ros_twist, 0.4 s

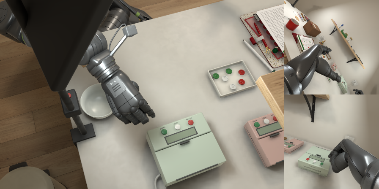R 472 -599 165, 59 6 -81, 63 -66 41, 0, tips 21 44 80, 17 48 125, 6 44 74, -10 40 66, -22 39 60. L 473 79 304, 25 -97 4, -97 -25 4, 96, tips 15 12 123, 21 -106 124, 4 -106 125, -13 -107 122, -28 -104 102. Camera 566 -853 822, -19 40 -90, 90 44 1

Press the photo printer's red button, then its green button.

right_twist: {linear: {x: -0.024, y: -0.002, z: 0.033}, angular: {x: 0.00, y: 0.00, z: 0.00}}
right_gripper: {position: 0.000}
right_thumb: {thumb_x: 0.000, thumb_y: 0.000, thumb_z: 0.000}
right_index: {index_x: 0.000, index_y: 0.000, index_z: 0.000}
right_middle: {middle_x: 0.000, middle_y: 0.000, middle_z: 0.000}
right_ring: {ring_x: 0.000, ring_y: 0.000, ring_z: 0.000}
right_little: {little_x: 0.000, little_y: 0.000, little_z: 0.000}
left_twist: {linear: {x: 0.000, y: 0.000, z: 0.000}, angular: {x: 0.00, y: 0.00, z: 0.00}}
left_gripper: {position: 0.096}
left_thumb: {thumb_x: 0.000, thumb_y: 0.000, thumb_z: 0.000}
left_index: {index_x: 0.000, index_y: 0.000, index_z: 0.000}
left_middle: {middle_x: 0.000, middle_y: 0.000, middle_z: 0.000}
left_ring: {ring_x: 0.000, ring_y: 0.000, ring_z: 0.000}
left_little: {little_x: 0.000, little_y: 0.000, little_z: 0.000}
